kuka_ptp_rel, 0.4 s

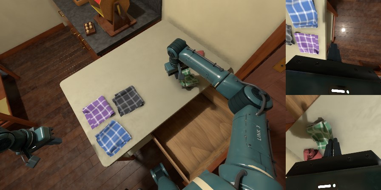R joints 47 61 -46 77 62 -95 23, 466 -505 897, -6 -16 -99, 27 95 -16, 5. L joints 74 36 -76 93 83 -88 50, 490 124 957, 0 -17 -99, 10 98 -17, 0. Torso joints 430. Base. Camera 209 -175 1505, 41 -17 -90, -56 -83 -9

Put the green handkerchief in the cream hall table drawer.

R: PTP_REL {A1 -0.63, A2 6.87, A3 0.96, A4 10.19, A5 -0.36, A6 -2.41, A7 -0.65}
R: GRIP(6.4)
L: PTP_REL {A1 0.00, A2 0.01, A3 0.00, A4 0.06, A5 -0.01, A6 -0.01, A7 0.05}
